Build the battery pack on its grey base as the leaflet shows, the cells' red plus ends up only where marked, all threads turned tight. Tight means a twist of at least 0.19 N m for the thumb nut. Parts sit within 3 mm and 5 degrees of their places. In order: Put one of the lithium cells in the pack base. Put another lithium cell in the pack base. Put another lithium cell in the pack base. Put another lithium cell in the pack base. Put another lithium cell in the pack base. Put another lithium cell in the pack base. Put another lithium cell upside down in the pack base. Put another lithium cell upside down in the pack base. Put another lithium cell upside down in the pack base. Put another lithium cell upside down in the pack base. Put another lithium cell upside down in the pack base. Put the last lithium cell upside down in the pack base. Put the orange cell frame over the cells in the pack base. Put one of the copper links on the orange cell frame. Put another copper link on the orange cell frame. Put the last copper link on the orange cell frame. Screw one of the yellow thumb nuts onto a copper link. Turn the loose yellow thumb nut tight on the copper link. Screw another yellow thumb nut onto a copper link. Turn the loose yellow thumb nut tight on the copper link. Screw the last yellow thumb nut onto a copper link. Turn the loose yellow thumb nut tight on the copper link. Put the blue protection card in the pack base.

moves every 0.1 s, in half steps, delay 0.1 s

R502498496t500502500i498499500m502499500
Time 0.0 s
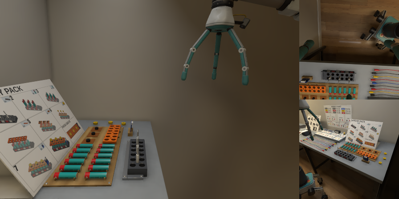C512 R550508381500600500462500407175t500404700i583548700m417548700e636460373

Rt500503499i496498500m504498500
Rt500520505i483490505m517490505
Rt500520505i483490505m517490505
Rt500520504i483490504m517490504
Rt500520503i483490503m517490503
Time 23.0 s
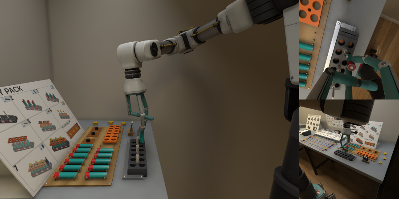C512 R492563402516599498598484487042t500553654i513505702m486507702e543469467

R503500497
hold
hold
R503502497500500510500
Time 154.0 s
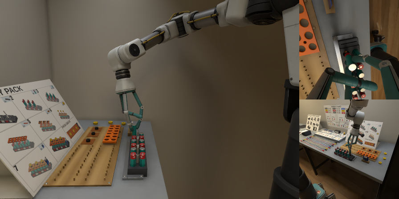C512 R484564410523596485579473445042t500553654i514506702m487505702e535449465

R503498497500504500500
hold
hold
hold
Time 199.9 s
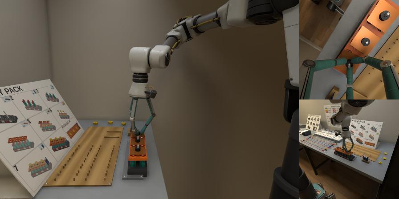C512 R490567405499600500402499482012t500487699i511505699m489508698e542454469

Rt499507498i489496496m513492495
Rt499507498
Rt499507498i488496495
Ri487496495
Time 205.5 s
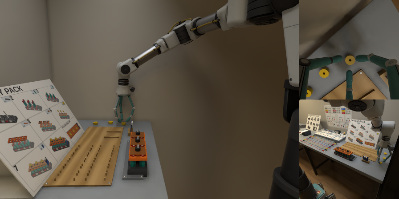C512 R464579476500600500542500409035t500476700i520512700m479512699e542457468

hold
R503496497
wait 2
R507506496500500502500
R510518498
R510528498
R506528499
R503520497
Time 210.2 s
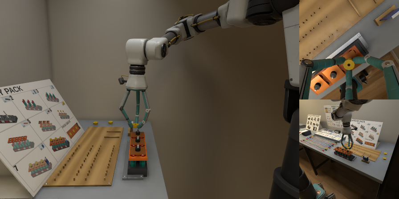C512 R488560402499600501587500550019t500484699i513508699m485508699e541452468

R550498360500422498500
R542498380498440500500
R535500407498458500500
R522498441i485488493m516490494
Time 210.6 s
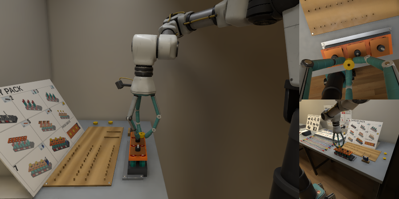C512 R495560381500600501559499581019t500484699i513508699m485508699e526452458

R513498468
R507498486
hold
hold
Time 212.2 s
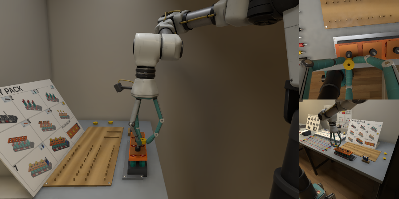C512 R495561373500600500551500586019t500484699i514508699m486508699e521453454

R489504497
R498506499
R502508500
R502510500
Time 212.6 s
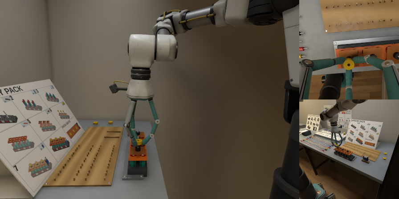C512 R493562373500600500551500586019t500484699i514508699m486508699e520453453

R501512498
R501510498
hold
hold
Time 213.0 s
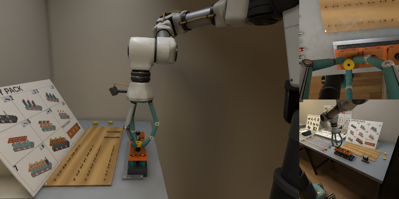C512 R493564373500600500551500586019t500484699i513508699m486508699e520454452

hold
R501502498502546500500
R501502498502594500500
R501502498502634500500e511522510
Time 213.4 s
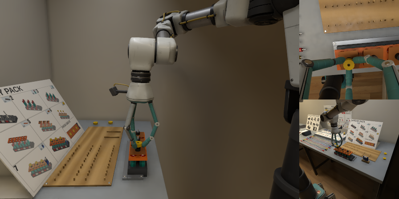C512 R493564373500600500554500584019t500484699i514508699m486508699e520454452

R502502500500652500500
R504502499500658500500m515487493
R504502499500660500500e515524511
R503502497500660500500
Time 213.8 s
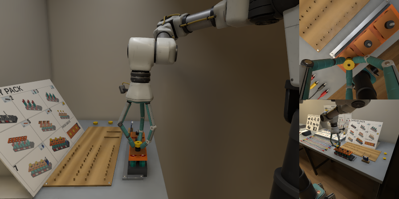C512 R493564373500600500597500525019t500484699i514508699m486508699e521458453

R501502498500660500500
R501500498500660500500e512522505
R502502500500658500500
R502502500502658500500t500514495i482489492
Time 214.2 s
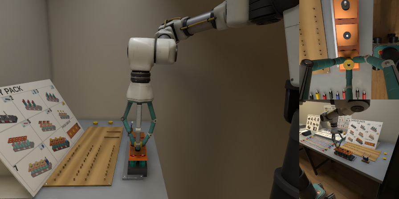C512 R493564373500600500582500443019t500484699i514507699m486508698e522461454

R501502498502660500500
R501502498502660500500m515487493e510518506
R502500500500660502500t500515495i482488492m516487493
R502500500500660502500
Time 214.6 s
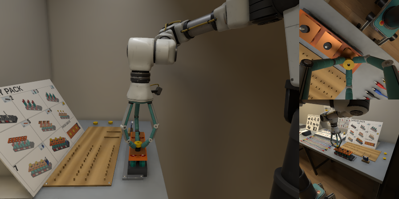C512 R493564373500600500511500401019t500484699i514507698m486508698e524465454

R502500500500660502500
R502500500500660500500e514522507
R502502500500660500500
R502500500500660500500
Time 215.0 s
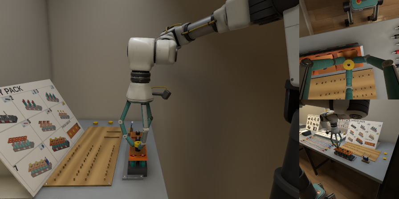C512 R493564373500600500441500420019t500484699i514507699m486508698e525468455

R502500500500660500500e514520505
R502500500500660500500
R502502500500658500500
R504502499500658500500e513520503
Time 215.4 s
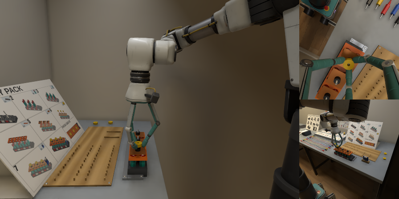C512 R492564373500600500400500503019t500483699i514507698m486508698e526472455

R504500499500658502500
R504500499500660502500
R503500497500652500500e513518503
R503500497500612500500
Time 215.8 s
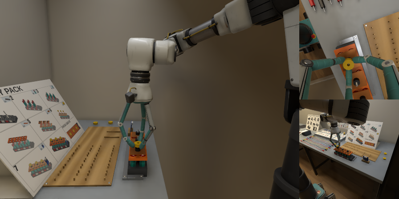C512 R492564373500600500429500570019t500483699i513507698m486507698e528475456

R501500498500566500500
Rm516486493
hold
hold
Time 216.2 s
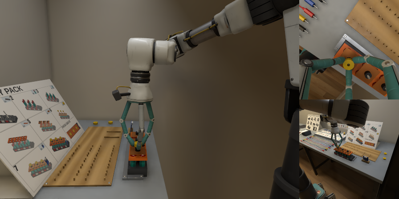C512 R492564373500600500480500598019t500483699i513507698m486507698e529477456

hold
R503500497500498500500t500508498i491494497m509493497
R503500497500488500500t500501500i500500501m501500500
R503500497500446500500t500499500i501500500m499500500
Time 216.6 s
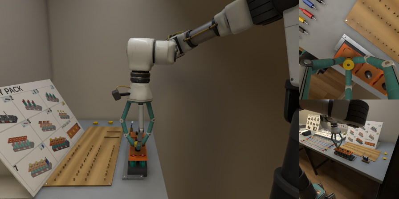C512 R492564373500600500481500598019t500483699i513507698m485507698e529477456

R503502497500400500500t500498500i501500500m499501500
R503502497500364500500t500498500i502500500m499501500e492478500
R503498497500346500500t500498500m498501500
R503496497500340500500i501501500
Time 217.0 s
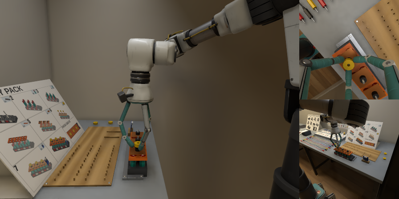C512 R492564373500600500444500583024t500480699i515508699m484508699e528476456

R503496497500338500500i502501500m499501500
R503498497500338500500e494476501
R503498497500338500500i502501500
R501498498500338500500t500499500m499501500
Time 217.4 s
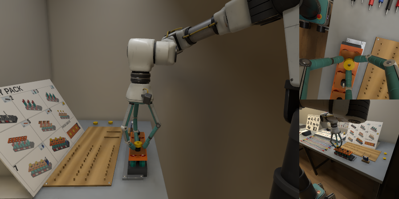C512 R493564373500600500401500510028t500479699i517509699m482509699e527472455

R501498498500338500500i501501500m499502500
R502498500502338500500i501501500e492476500
R502498500500338500500
R501498498500338500500
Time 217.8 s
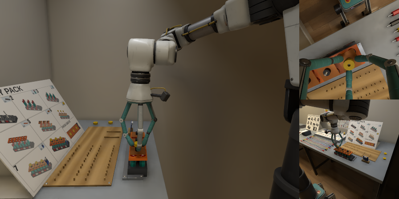C512 R493564373500600500428500430031t500478699i519511699m481511699e525469455

R501498498500338500500e494474501
R502498500500336500500
R501496498500336500500
R503496497500338500500
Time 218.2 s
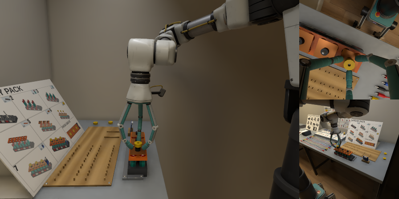C512 R492564373500600500497500400031t500478699i519511699m481511699e524465455

R504498499500338500500e493474498
R503498497500338500500
R502498500500338500500
R501498498500338500500
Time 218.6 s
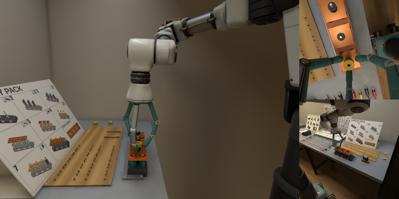C512 R493564373500600500575500434031t500478699i519511699m481511699e522461454

R501498498500338500500e493474498
R501498498500338500500
R501498498500338500500
R501498498500338500500
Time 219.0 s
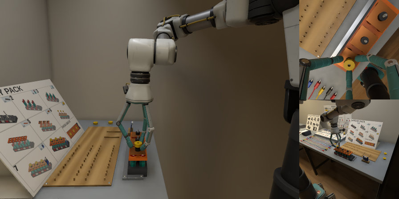C512 R493564373500600500596500527031t500478699i519511699m481511699e520458453

R504498499500344500500e496470499
R504496499500386500500
R504496499500434500500
hold
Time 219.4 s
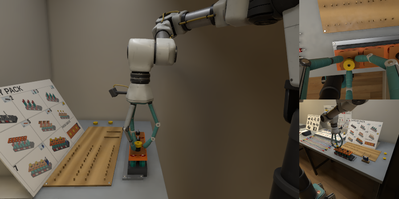C512 R493564373500600500545500589031t500478699i519511699m481511699e519454452

hold
R501498498
hold
Rt500504500i496498500m503498500
R501498498500502500500
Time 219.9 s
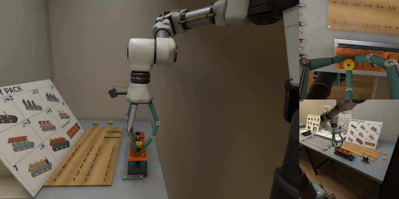C512 R493564373500600500535500594031t500478699i519511699m481511699e519453452

R501498498500504500500t500504500i496498500
R501498498500506500500t500503500i497498500m503498500
R503498497500532500500i497498499
R504498499500576500500t500506498i492495497m508496498
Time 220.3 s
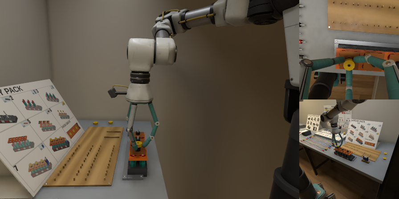C512 R492564373500600500536500593023t500482699i516509699m484509699e519453451

R504498499500620502500t500509497i487493495m512493496
R504498499500646502500t500509497i485494495m512491495
R503498497502656501500t500509497e513526511
R501498498500660500500
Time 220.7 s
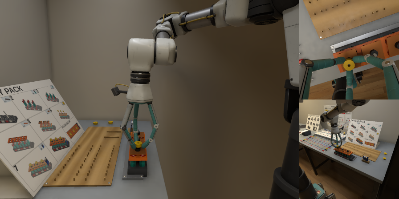C512 R493564373500600500577500564020t500484699i515507699m486509699e520456453

R501498498500662500500
R501498498500662500500i485496495e512522507
R501498498500662500500m511491495
R501498498500662500500
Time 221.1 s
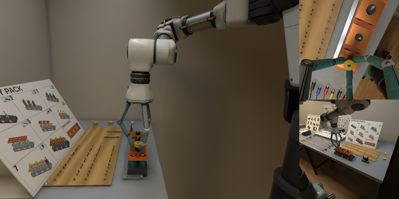C512 R493564373500600500598500482020t500484699i515507699m486509699e522460454

R501498498500662502500e512518507
R501498498502662501500t500509497i484495495m512491495
R501498498502662500500t500508497i486495495m512491495
R501498498500662500500t500509497i485494495m513490495
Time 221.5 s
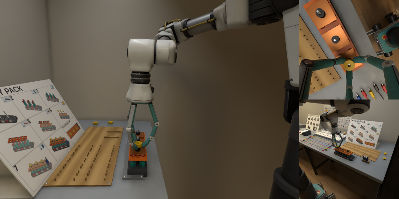C512 R493564373500600500559500419020t500484698i514508699m486509699e523463454

R501496498500662500500t500508497i486495495m512491495
R501498498500662502500e512518505
R501498498500662502500
R502498500500662502500i486496495
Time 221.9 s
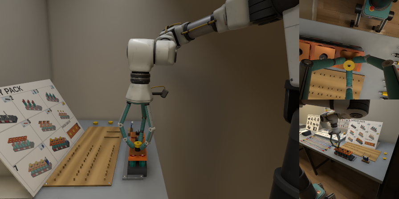C512 R493564373500600500465500406020t500484698i514508699m486509699e524467455

R502498500500662500500t500509498i485495495m513491495
R502498500500662500500i486496495m512491495e514518507
R502498500500662500500i485495495m513491495
R502498500500662500500t500511497i482494494m515489494
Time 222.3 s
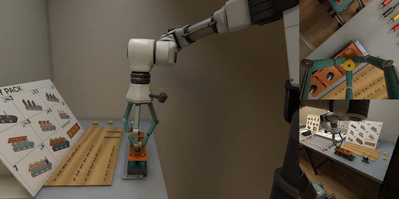C512 R493564373500600500406500467020t500484698i514508699m486509699e526471455

R502498500500662500500t500512496i480493493m517488493
R502498500500662500500t500513495i479492492m518488492e514518505
R504498499502662500500t500511496i482494493m516489493
R504496499502662500500t500513495i480493492m518488492
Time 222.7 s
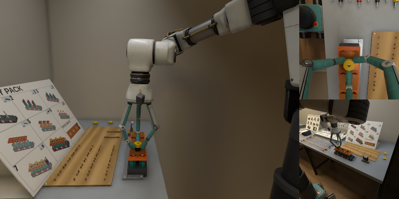C512 R492565373500600500414500552019t500484698i514508699m486508699e528474455

R504498499502636500500
R504496499500590502500t500511496i482494493m516489493
Rt500513496i480493493m518488492
Rt500510497i483495494m515489493
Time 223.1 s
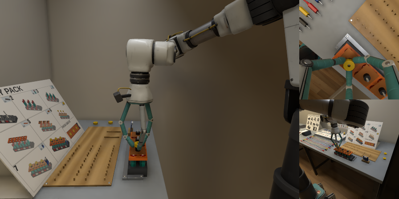C512 R492565373501600500474500596019t500485698i514508698m485508699e529477455

Rt500508498i486496496m512491495
hold
Rt500506498i490497497m510494496
R504498499500498500500t500502499i496499499m503498499
R504498499500488500500t500500499i500500499m499500500
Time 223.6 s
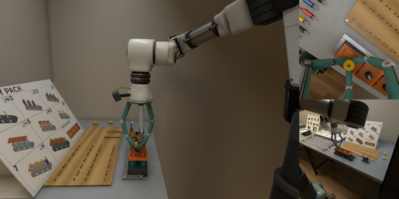C512 R492564373500600500481500598020t500484698i514508699m485508699e529478455

R504498499500448500500t500499500i501501500m499501500e496484501
R503498497500402500500t500499500i501501500m499501500
R501496498500364500500t500498500i501501500m498501500
R501496498500346500500m499501500
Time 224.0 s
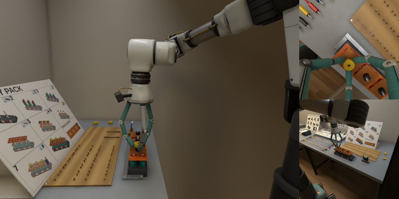C512 R493565373500600500460500592024t500482698i515510699m483509699e529476456

R501496498500340500500e492474502
R501498498500338500500i502501500m499501500
R501498498500338500500t500498501i503501500
R501498498502338500500
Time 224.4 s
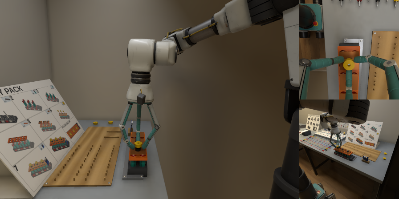C512 R493564373500600500409500542026t500480698i516510699m482510699e527473455

R502498500502338500500e492474500
R503498497500338498500i501500501m499501501
R501498498500338498500
R502498500500338498500t500499500
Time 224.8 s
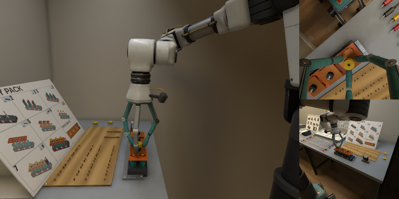C512 R493564373500600500410500456030t500479699i519511699m481511699e526470455

R501498498500338500500e494476501
R502498500500338500500
R503498497500338500500
R503496497500338500500e494476500
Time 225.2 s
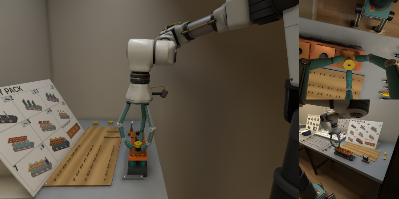C512 R493565373500600500487500401032t500478699i520511700m480511700e524466455

R503498497500338500500
R502498500500338500500
R501498498500338500500e494472500
R501498498500338500500
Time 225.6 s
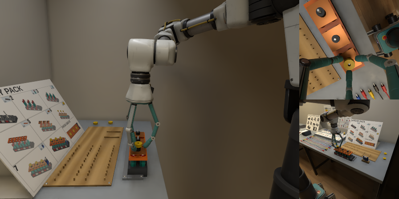C512 R493565373500600500568500427032t500478699i520511700m480511700e523463454

R501496498500338500500
R501496498500338500500
R502498500500338500500e493474496
R504498499500338500500
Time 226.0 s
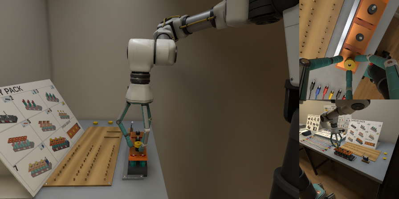C512 R493564373500600500600500505032t500478699i520511700m480511700e521459453

R503498497500338500500
R503496497500346500500
R501496498500386500500
R502498500500434500500
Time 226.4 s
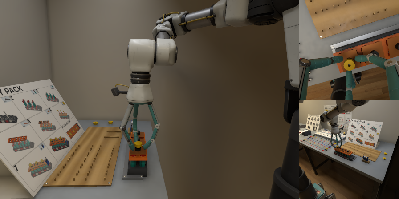C512 R493564373500600500560500580032t500478699i520511700m480511700e519455452

R502498500500472500500
hold
hold
hold
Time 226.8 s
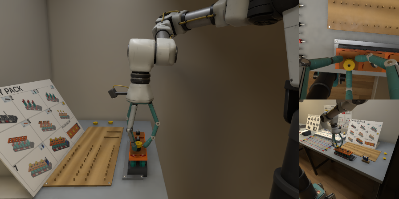C512 R493564373500600500535500594032t500478699i520511700m480511700e519454452

hold
R501498498500502500500t500504501i495497500m505497500
R501498498500504500500
R501498498500506500500t500505500i495497500m505497500
R503498497500514500500t500503499i496498499m504498499
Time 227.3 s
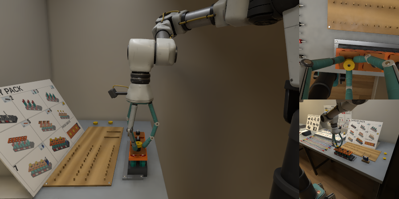C512 R493564373500600500535500594024t500481700i515508700m484509700e519454452

R501498498500554500500t500507498i492495497m509495497e505502505
R501498498500598500500i491495496m509494496
R501498498500636500500t500507497i490496496
R501498498500654502500t500506498
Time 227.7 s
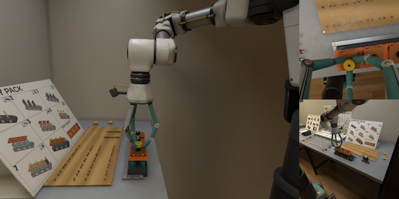C512 R493565373500600500563500578020t500483699i515507699m486510699e519454452

R503498497502660501500i490498497m507493497e513524511
R503496497502662501500t500508498i487496496m510491496
R501496498500662500500i486496495m511490495
R501496498500662500500
